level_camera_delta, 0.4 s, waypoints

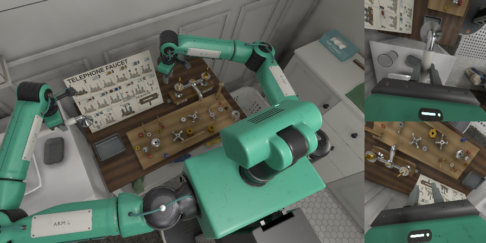R -11 828 658, 0 100 0, -42 0 -91, 33. L -405 798 387, 0 100 0, 49 0 -87, 23. Base. Camera 1141, 6 88 46, 100 -7 0

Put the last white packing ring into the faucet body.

R440523399500485500500 L500499500500500500477
